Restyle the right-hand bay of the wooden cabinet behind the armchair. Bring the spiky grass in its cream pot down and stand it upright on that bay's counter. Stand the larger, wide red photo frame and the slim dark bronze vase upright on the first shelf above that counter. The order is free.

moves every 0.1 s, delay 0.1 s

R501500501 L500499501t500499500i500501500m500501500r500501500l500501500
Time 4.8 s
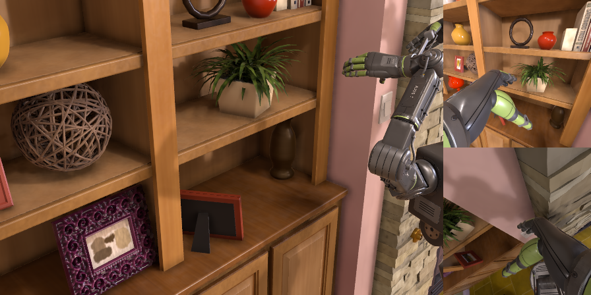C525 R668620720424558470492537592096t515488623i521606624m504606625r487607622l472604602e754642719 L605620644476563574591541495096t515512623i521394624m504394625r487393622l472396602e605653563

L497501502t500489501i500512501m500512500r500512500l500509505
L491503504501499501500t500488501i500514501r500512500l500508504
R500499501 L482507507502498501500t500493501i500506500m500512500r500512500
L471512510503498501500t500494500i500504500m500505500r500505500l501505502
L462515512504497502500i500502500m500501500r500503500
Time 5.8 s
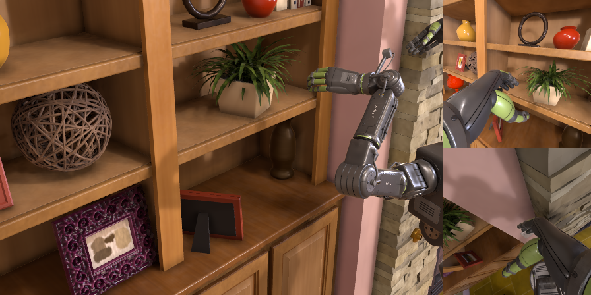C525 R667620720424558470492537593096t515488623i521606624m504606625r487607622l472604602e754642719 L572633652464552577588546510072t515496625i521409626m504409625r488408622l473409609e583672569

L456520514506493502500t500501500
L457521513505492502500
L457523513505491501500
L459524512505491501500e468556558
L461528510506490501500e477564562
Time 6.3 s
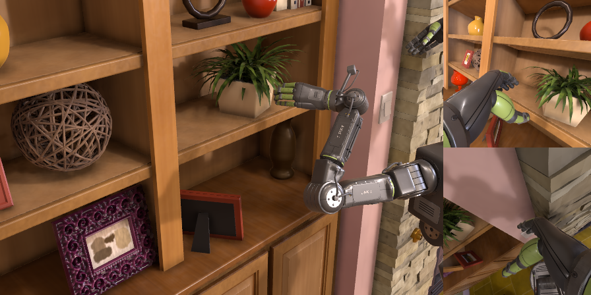C525 R667620720424558470492537593096t515488623i521606624m504606625r487607622l472604602e754642719 L547645658452543576584547527073t515497625i521409626m504409625r488408622l473409609e565696589

L462533507506488500500e491561551
L464537502506486499500
L467539498507485499500
L471542497507484498500
L474543496507483498500
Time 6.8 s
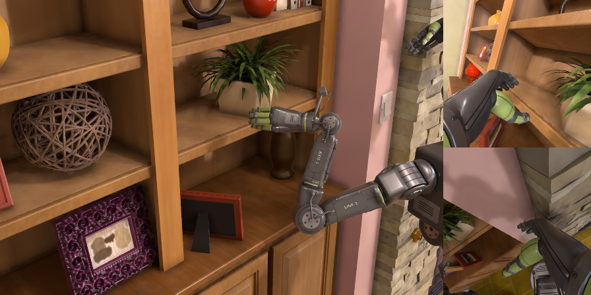C525 R667620720424558470492537592096t515488623i521606624m504606625r487607622l472604602e754642719 L527665659435535567575541551073t515497625i521409626m504409625r488408622l473409609e565728608

L479544497507482498500
L484546497508482498500
L491546495509483498500
L497547493509483499500
L503548490508483499500e528533498
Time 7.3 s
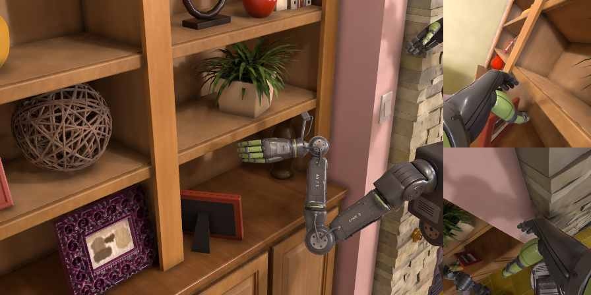C525 R667620720424558470492537592096t515488623i521606624m504606625r487607622l472604602e754642719 L519691655417528549556529578073t515497625i521409626m504409625r488408622l473409609e577749611

L508549488508484498500e529531495
R502499498 L511548486509486498500e532530494
L513547485509488498500e534528493
L512548485509489498500e536525491
L509548485509491497500e536521490
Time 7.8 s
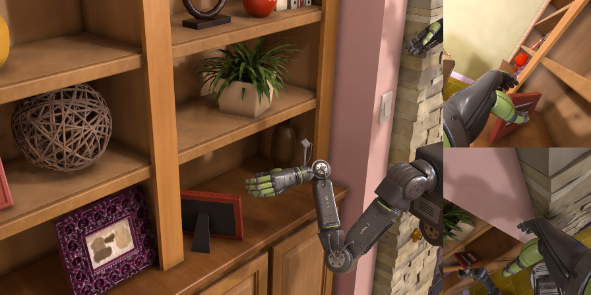C525 R667620720424558470492537592096t515488623i521606624m504606625r487607622l472604602e754642719 L524717648408523531535514593073t515497625i521409626m504409625r488408622l473409609e595765608

L504546487508493496500e533517491
L500541489507494497500e527513492
L499533492506495497500e520508494
L499522495504497498500e513505497
L499511497502499499500
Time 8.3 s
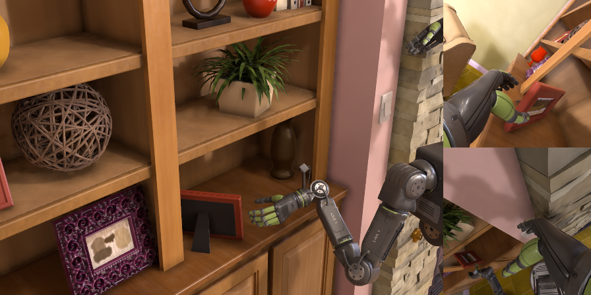C525 R667620720424558470492537592096t515488623i521606624m504606625r487607622l472604602e754642719 L524738642406524525526501597073t515497625i521409626m504409625r488408622l473409609e609771604

hold
hold
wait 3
L502498499
L502497499
hold
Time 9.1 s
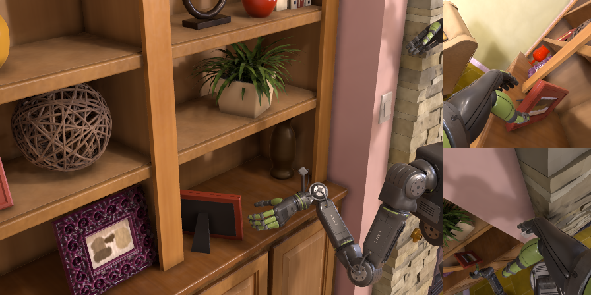C525 R667620720424558470492537592096t515488623i521606624m504606625r487607622l472604602e754642719 L524739642406524525526500597073t515497625i521409626m504409625r488408622l473409609e610772604

hold
L500499500m500501500r500501500l499501500
L495499502t500496500i500504500m500505500r500505500l499505501
L488500505501499500500l499504500
L479500508i500504500m500505500r500505500l500501499
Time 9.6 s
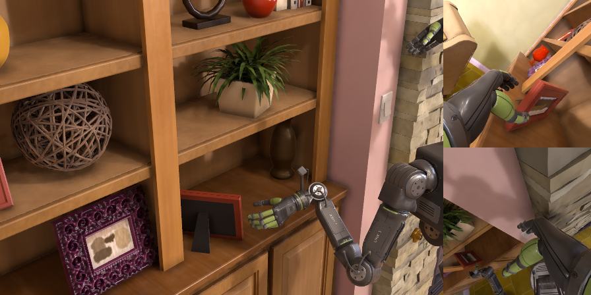C525 R667620720424558470492537592096t515488623i521606624m504606625r487607622l472604602e754642719 L521739643406524524525500597067t515495625i521412626m504413625r488412622l473416611e608771606

L471501510500499500500t500497500i500504500m500505500r500505500l500498499e482493513
L465501510t500497500i500504500m500505500r500505500l499497498e478491512
L464500509t500496500i500504500m500505500r500505500l499493498e479490512
L469499507t500496500i500504500m500505500r500505500l499492498e482491511
L475499506t500496500i500505500m500505500r500505500
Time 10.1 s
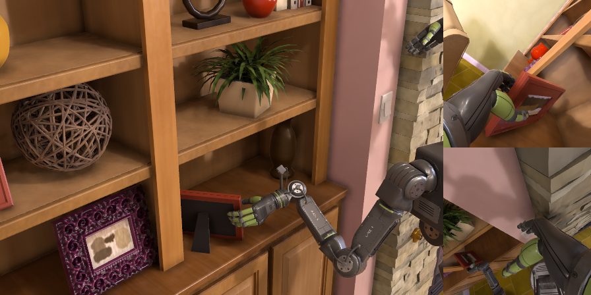C525 R667620720424558470492537592096t515488623i521606624m504606625r487607622l472604602e754642719 L503740647406524523524500597056t515490625i521418626m504420625r488420622l473414610e597767612

L481499505t500496500i500505500m500505500r500505500
L487498503t500496500i500505500m500505500r500505500
L494498501t500496500i500505500m500505500r500505500
Lt500496500i500506500m500505500r500505500
Lt500496500i500506500m500505500r500505500
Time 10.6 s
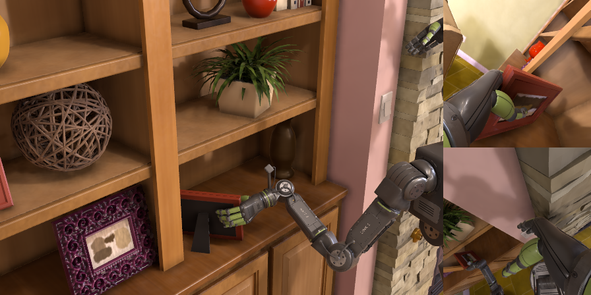C525 R667620720424558470492537592096t515488623i521606624m504606625r487607622l472604602e754642719 L497740649406524523524500597043t515485625i521425626m504427625r488427622l473410609e594765615

Lt500495500i500506500m500505500r500505500
Lt500495500i500506500m500505500r500505500
Lt500495500i500501500m500505500r500505500
Lt500495500m500505500r500505500
Lt500495500m500505500r500505500
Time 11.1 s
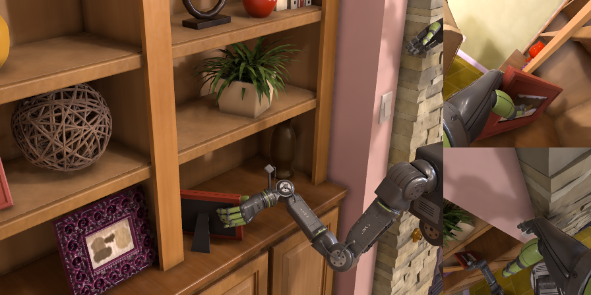C525 R667620720424558470492537592096t515488623i521606624m504606625r487607622l472604602e754642719 L497740649406524523524500597029t515477625i521431626m504436626r488436622l472410609e594765615

Lt500495500m500501500r500505500
Lt500495500r500505500
Lt500495500r500505500
Lt500495500r500505500
Lt500495500r500501500
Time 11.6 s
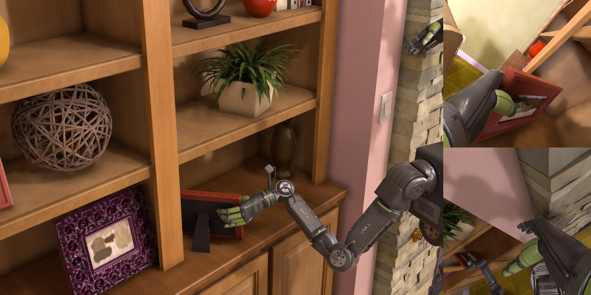C525 R667620720424558470492537592096t515488623i521606624m504606625r487607622l472604602e754642719 L497740649406524523524500597022t516470625i521431626m504436626r488442622l472410609e594765615

Lt500494498i500505499m500503499r500498499
Lt501483494i500511498m500506498
Lt502473488i500516495m500509496r500500499l500501500
Lt503471488i499516495m500510496r500504499
Li499517495m500510496l500501500
Lt502472488l500502501
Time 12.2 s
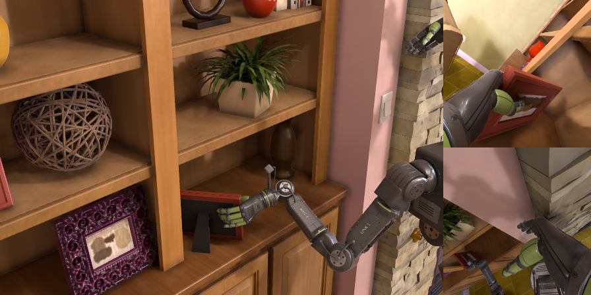C525 R667620720424558470492537592096t515488623i521606624m504606625r487607622l472604602e754642719 L497740649406524523524500597016t516467624i521433625m504437625r487441621l472411609e594765615

Lm501510496
hold
Ll501499500
L501497500
L501493500501500502500
L501488499501500504500
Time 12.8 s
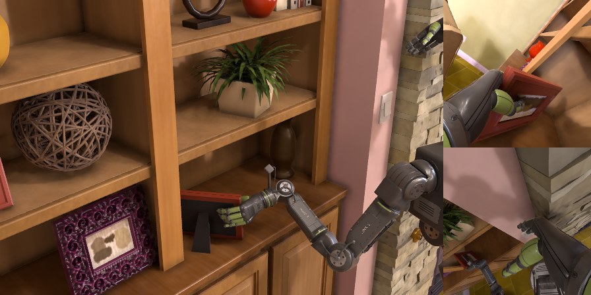C525 R667620720424558470492537592096t515488623i521606624m504606625r487607622l472604602e754642719 L497740649406524523524500597016t516467624i521434625m504437625r487441622l472412610e594765615

L501484499501500505500
L502481499502500506500
L503481499502500506500e496497498
L503483499502500505500
hold
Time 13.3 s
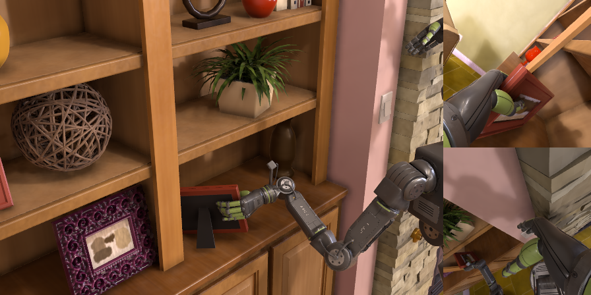C525 R667620720424558470492537592096t515488623i521606624m504606625r487607622l472604602e754642719 L497732649404515524524500597016t515467624i521434626m504438625r487441621l472413610e592764614

hold
L501497499
L502497499500500502500
L502497499
hold
hold
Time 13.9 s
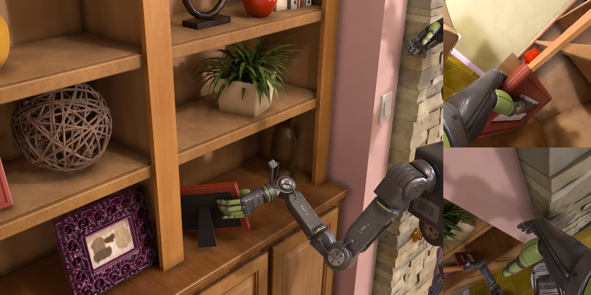C525 R667620720424558470492537592096t515488623i521606624m504606625r487607622l472604602e754642719 L497731649404514524524500597016t515467624i521434626m504438625r487441621l472413610e592764614

hold
hold
L502496499
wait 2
Lm500509498r501504499
hold
L504496498501500502500
L507493496502499504500
L511488494503498507500
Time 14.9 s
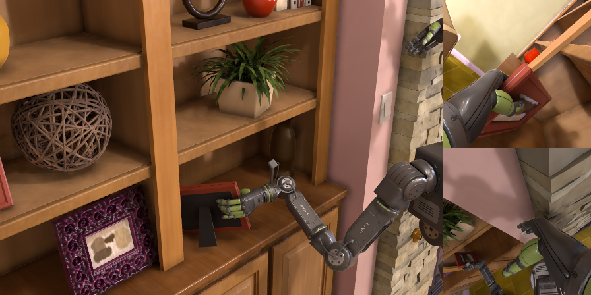C525 R667620720424558470492537592096t515488623i521606624m504606625r487607622l472604602e754642719 L497730648404513524524500597016t515467624i520434626m503438625r488441621l473413610e593764614

L515484492503497510500
L518482490504496511500
L519481489504496511500e505503494
L518480489504496512500e503502493
L517481490504496512500e504502495
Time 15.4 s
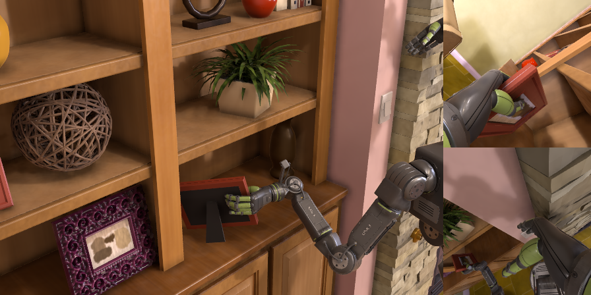C525 R667620720424558470492537592096t515488623i521606624m504606625r487607622l472604602e754642719 L504723644402497519519499598016t515468624i520434626m503438625r488441621l473413610e596766612

L515484491503496511500e504502497
L512486493503497508500e502501498
L508491496502498505500
L504494498501499503500
L502497499
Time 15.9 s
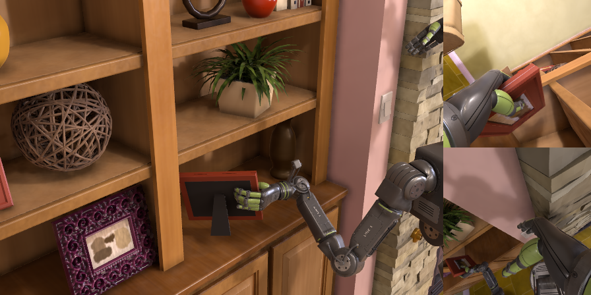C525 R667620720424558470492537592096t515488623i521606624m504606625r487607622l472604602e754642719 L511715641403481513513497599016t515468624i520434626m503438625r488441621l473413610e597767611

hold
hold
L505497496501499503500
L510496491501497506500
L518494483501494507500
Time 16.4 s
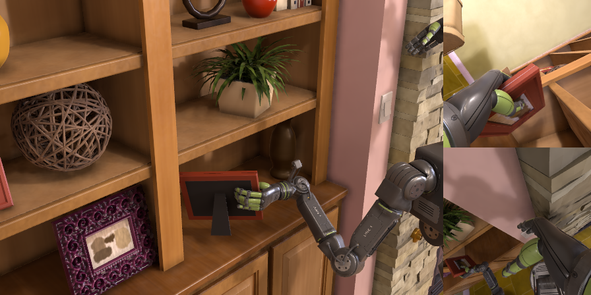C525 R667620720424558470492537592096t515488623i521606624m504606625r487607622l472604602e754642719 L512715640403479511512497599016t515468624i520434626m503438625r488441621l473413610e599767610

L524490477501492507500
L526479473501490506500e504501493
L525467472501490503500e495497498
L520457476501492502500e486493505
L515451482500494502500e478488510
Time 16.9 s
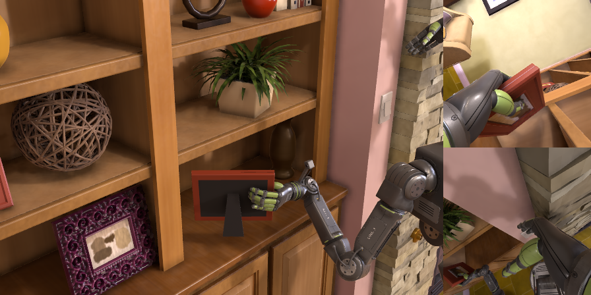C525 R667620720424558470492537592096t515488623i521606624m504606625r487607622l472604602e754642719 L525705627404472496497497600016t515468624i520434626m503438625r488441621l473413610e599767608

L510447486500496502500e471483513
L506447488e468478514
L504445489e466473514
L504444490e466469514
L504444490500502502500e467465512
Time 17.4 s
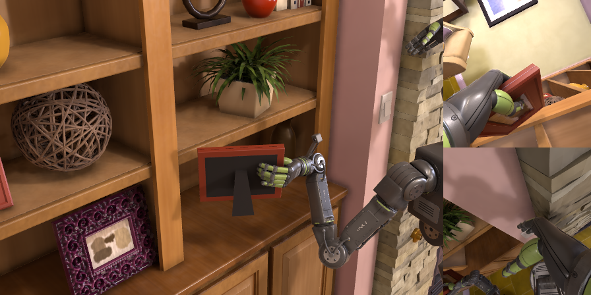C525 R667620720424558470492537592096t515488623i521606624m504606625r487607622l472604602e754642719 L528677620404472491492497600016t515468624i520434626m503438625r488441621l473413610e581754615

L504445490500503501500t504472488m501509496r500504498e468462510
L502445491500505502500e470459508
L500446493500507502500e473456505
L495447497500509502500e477456503
L488449503500512502500i500515494r500503499e482457503
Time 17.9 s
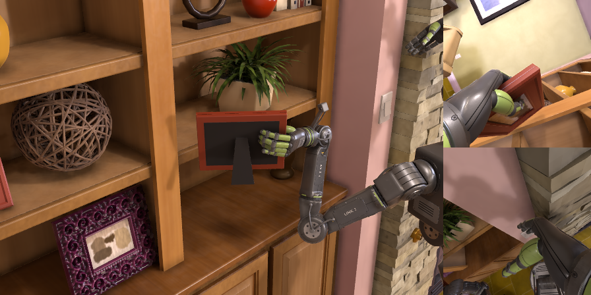C525 R667620720424558470492537592096t515488623i521606624m504606625r487607622l472604602e754642719 L528649616404472500501496600016t515468624i520435625m503438625r488441621l473413610e565731619

L478457511500515502500e488467504
L470467519500517502500e493477506
L464477526500518502500e497487509
L461485529500518502500e499494508
L460491531500518502500e500497507
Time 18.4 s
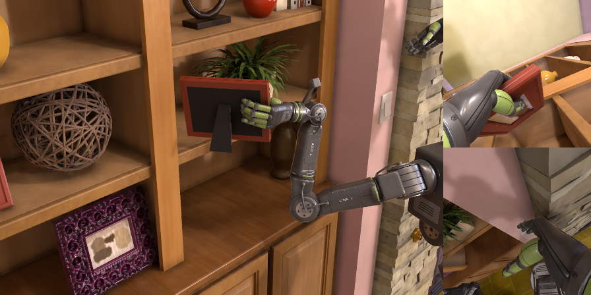C525 R667620720424558470492537592096t515488623i521606624m504606625r487607622l472604602e754642719 L512631625408472527529497596016t515468624i521435625m503438625r487441621l473413610e561718622

L460494531501517502500e500498507
L460495531501517502500e499495506
L459495531501517502500e499493506
L460496531501517501500e498488506
L460496532501516501500e498486506
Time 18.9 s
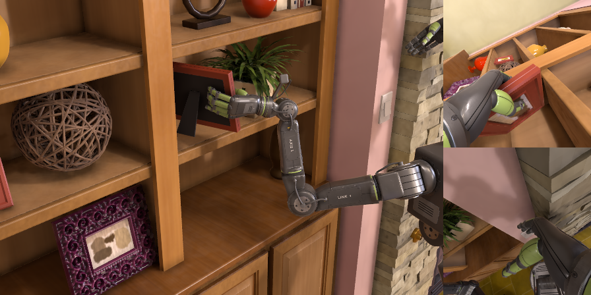C525 R667620720424558470492537592096t515488623i521606624m504606625r487607622l472604602e754642719 L490629640419472552555497584016t515468624i521435625m503438625r487441621l473413610e561715624

L460498533501516502500
L461500532501516502500
L466507528501514501500
L474513523501511501500
L485516516501508501500
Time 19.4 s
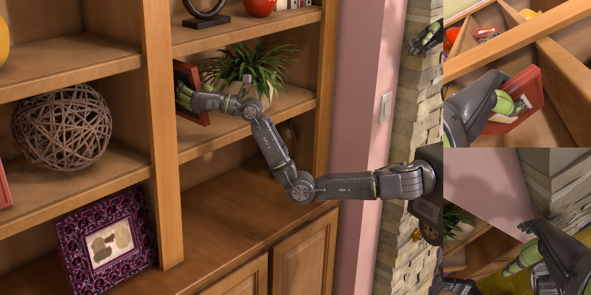C525 R667620720424558470492537592096t515488623i521606624m504606625r487607622l472604602e754642718 L466632657439472574577497563016t515468624i521435625m503438625r487441621l473413610e559706627

L494515509
L499513503
L502511501
L503510500502501500500
L502510500
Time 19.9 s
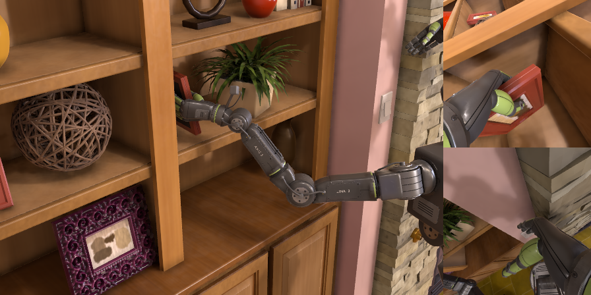C525 R667620720424558470492537592096t515488623i521606624m504606625r487607622l472604602e754642718 L463640660443472577580498559016t515468624i521435625m503438625r487441621l473413610e560710626

L502509500e500507495
L502508500
hold
hold
hold
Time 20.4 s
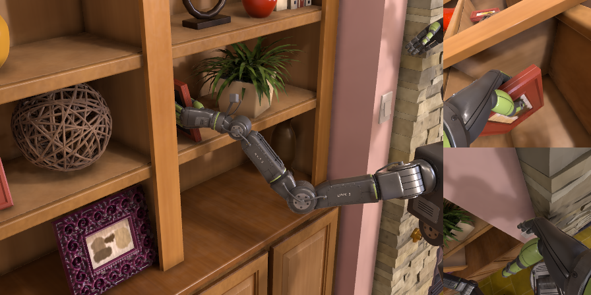C525 R667620720424558470492537592096t515488623i521606624m504606625r487607622l472604602e754642719 L463645661443472577581497559016t515468624i521435625m503438625r487441621l473413610e560714624

L503497499
hold
L502498499500500500500t503478492i500511496m501506498r500502499
Lt501492498i500504499m500502499r500501500l500499500
Lt500501500i500499500m500499500r500499500
Lt500503500i500497500m500497500r500497500l500497499
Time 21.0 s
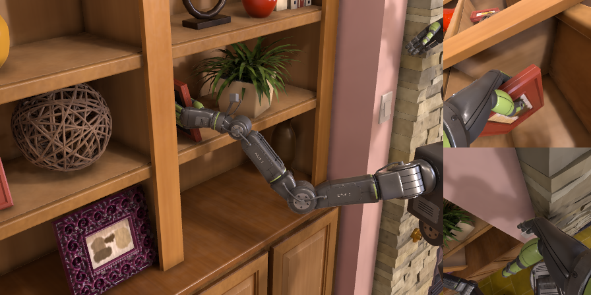C525 R667620720424558470492537592096t515488623i521606624m504606625r487607622l472604602e754642719 L463645660443473577581497559018t515469625i521434625m503438625r487441621l472412610e560714623

Lt500504500i500495500m500495500r500496500l500495498
L502499500t500516499i500485500m500487500r500486500l500491496
Lt500514499i500488500m500487500r500488501l501495498
Lt500509500i500495500r500489501l500496498
Lr500493500l500501501
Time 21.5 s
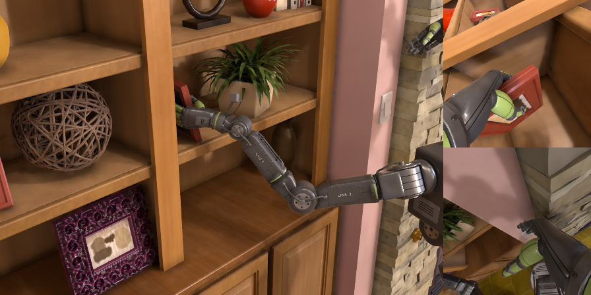C525 R667620720424558470492537592096t515488623i521606624m504606625r487607622l472604602e754642719 L463645660443472577581497558046t515484624i521420625m503424625r487427621l472404606e560714623

Ll500504502
Lr500498500l500505502
Ll500507502
hold
Ll500506501
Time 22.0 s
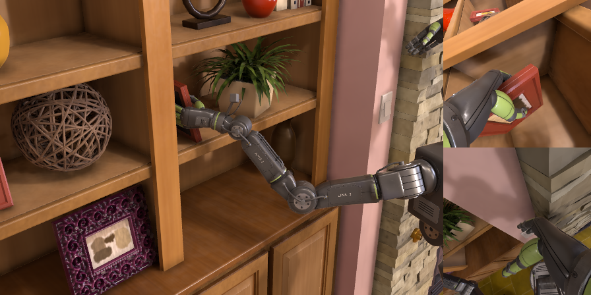C525 R667620720424558470492537592096t515488623i521606624m504606625r487607622l472604602e754642719 L463645660443472577581497558047t515484625i521422625m503422625r487422622l472411609e560714623

Ll500508500
L502499499t500506500i500493500m501494500r500493500l501500500
L506498495500499500500t500518500i500482500m501482500r500484500l500486496
L511498488499499499500t501520500i500477500m500478500r500479500l500481494
L518497478497499497500t501516500m500483500r500484500
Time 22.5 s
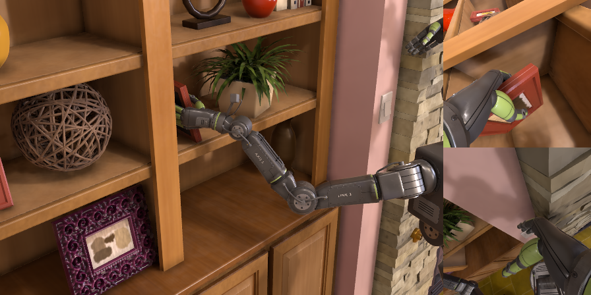C525 R667620720424558470492537592096t515488623i521606624m504606625r487607622l472604602e754642719 L464645659443473577581497559071t514496625i521409626m504410625r487411622l473407608e560715621

L523496470495499496500t500509499r500491500
L527495465494499497500
L529496465494499497500
L532497467493498498500
L534498471492497501500
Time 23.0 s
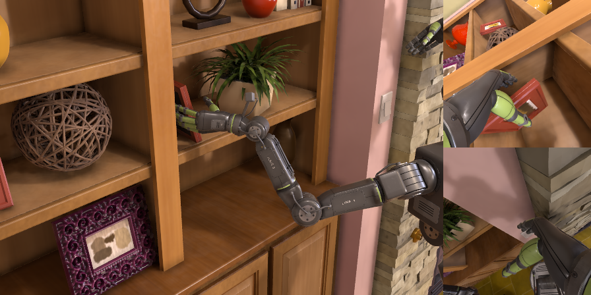C525 R667620720424558470492537592096t515488623i521606624m504606625r487607622l472604602e754642719 L478644643439484578579497561095t515508624i521398625m504398625r487398622l472398604e562720610

L537500480491494506500
L538501490492491510500
L537501497492490512500
L536500502492489513500e509523503
L536498507492488513500e508519502
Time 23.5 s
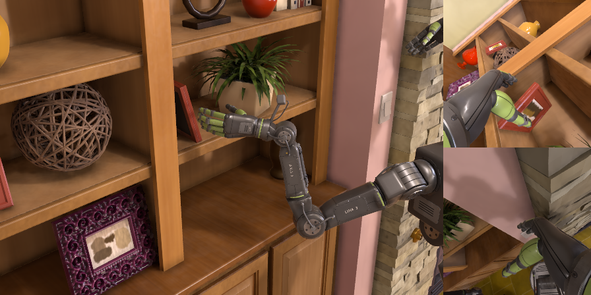C525 R667620720424558470492537592096t515488623i521606624m504606625r487607622l472604602e754642719 L497645637431487571569518571096t515508624i521398625m504398625r487398622l472398604e566731610

L538496510492487512500e506514503
L540494512492487510500e503506502
L542491515491487509500e499498499
L545487517490487507500e493485496
L547485518489487506500e488471493
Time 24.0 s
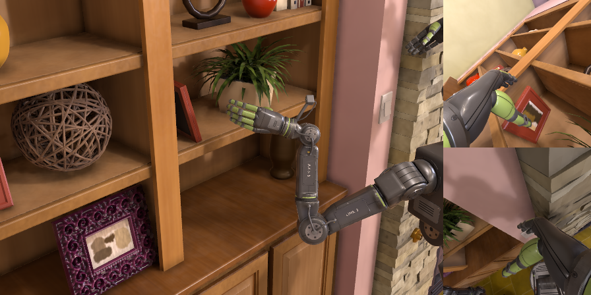C525 R667620720424558470492537592096t515488623i521606624m504606625r487607622l472604602e754642719 L517643644418484555544542579096t515508624i521398625m504398625r487398622l472398604e566732610

L543484517490489504500e486462492
L538484516490492502500e487457494
L536485515490493501500e490461507
L534487516489494500500e494476531
L533487519489495500500e498489551
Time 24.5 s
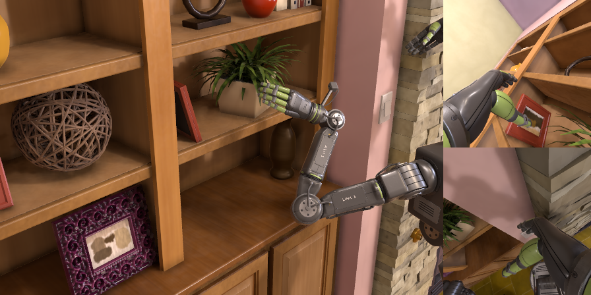C525 R667620720424558470492537592096t515488623i521606624m504606625r487607622l472604602e754642719 L535636652410488542528557577096t515508624i521398625m504398625r487398622l472398604e561715609

L535486525487496500500e502489559
L538484530485496500500e506481559
L539484533484497499500e514479564
L538486536483499499500e523486568
L535487538482500498500e531490568
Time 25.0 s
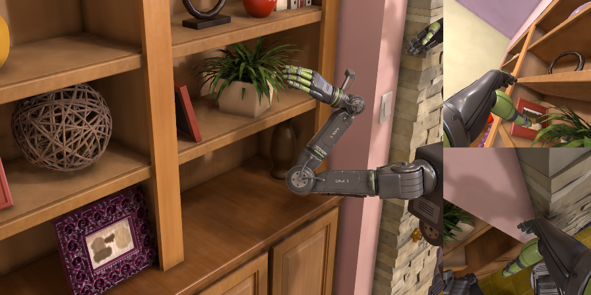C525 R667620720424558470492537592096t515488623i521606624m504606625r487607622l472604602e754642719 L555629669406502535525575561096t515508624i521398625m504398625r487398622l472398604e564704648

L532489540481501498500e536493562
L528490539482502498500e539495554
L525491538482502497500e536491543
L522493538482502496500e530485530
L519494538482503496500e523484521
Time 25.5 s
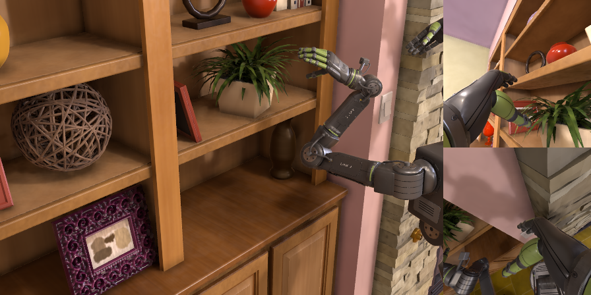C525 R668620720424558470492537592096t515488623i521606624m504606625r487607622l472604602e754642718 L568625690408519534531589534096t515508624i521398625m504398625r487398622l472398604e579700672

L515497538483504496500e520485516
L510500539483504495500e518487513
L504502539485503495500e515489510
L497504537487503496500
L492505535490503498500
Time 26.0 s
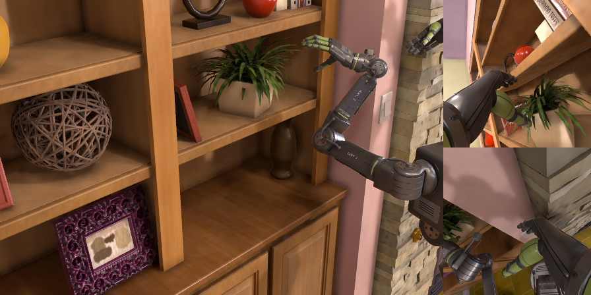C525 R668620720424558470492537592096t515488623i521606624m504606625r487607622l472604602e754642718 L574626714413540529543590501096t515508624i521398625m504398625r487398622l472398604e591692682

L490507533491502499500
L490506528493502499500
L493504519495501499500
L496502510
L499500503
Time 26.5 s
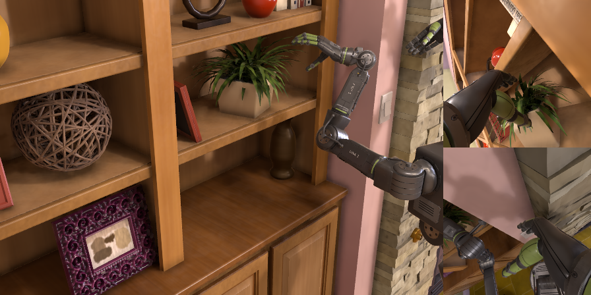C525 R668620720424558470492537592096t515488623i521606624m504606625r487607622l472604602e754642718 L568630729415547525546588487096t515508624i521398625m504398625r487398622l472398604e593692684

L500499499500501501500
hold
hold
hold
hold
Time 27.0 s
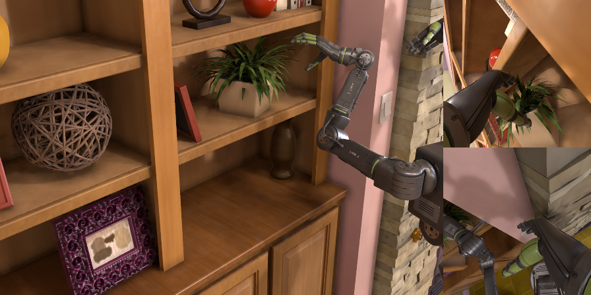C525 R668620720424558470492537592096t515488623i521606624m504606625r487607622l472604602e754642718 L568630729415547525545588487096t515508624i521398625m504398625r487398622l472398604e593693684

L499500498
hold
L499499498
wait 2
L494499498
L485499498500499500500
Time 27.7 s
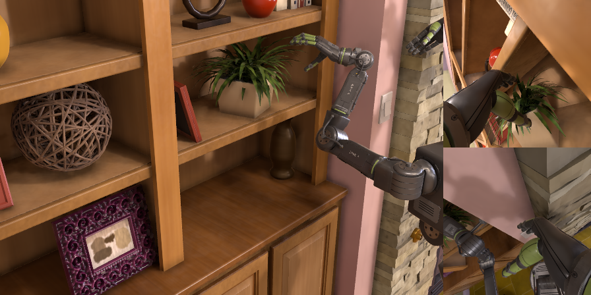C525 R668620720424558470492537592096t515488623i521606624m504606625r487607622l472604602e754642718 L568630729415547525545589487096t515508624i521398625m504398625r487398622l472398604e592693684

L475500499500498499500
L468500499500498499500
L466500499500498500500
L467500499500498500500e487502490
L472500499500498500500e488499491
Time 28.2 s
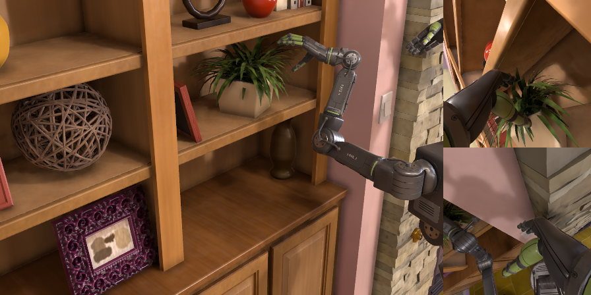C525 R668620720424558470492537592096t515488623i521606624m504606625r487607622l472604602e754642718 L553630728415547522546588488096t515509624i520398625m504398625r487398622l472398604e587694680

L476499499500497500500i501500500
L479499499
L483501499500498500500t500497501
L488502500t501496501
Lt501495501
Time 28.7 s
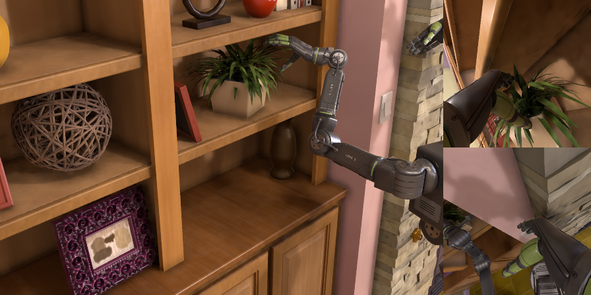C525 R668620720424558470492537592096t515488623i521606624m504606625r487607622l472604602e754642719 L543630727414547519546588490096t515511623i520397625m504398625r487398622l472398604e584693677

Lt500496501
Lt500500501i501502501
L501499498t500502500
Lt500495500m500505500r500504500
Lt499495500i500501500
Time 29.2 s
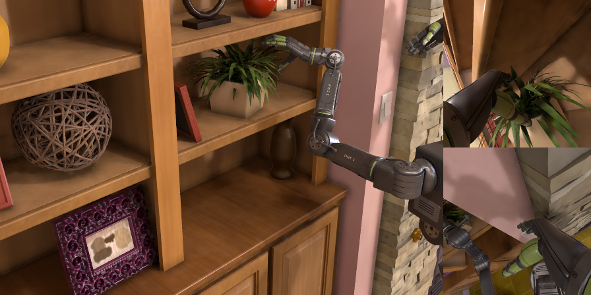C525 R667620720424558470492537592096t515488623i521606624m504606625r487607622l472604602e754642719 L541630727414547519546588490096t516508624i521395625m504398625r487398622l472398604e584693677

Li500499500m500505500
Lt499497499m500505500r500504500
Lt500496500i501500500m500505500
Lt500495500m500505500r500504500l499498499
Lt500494500m500505500r500504500l499497499
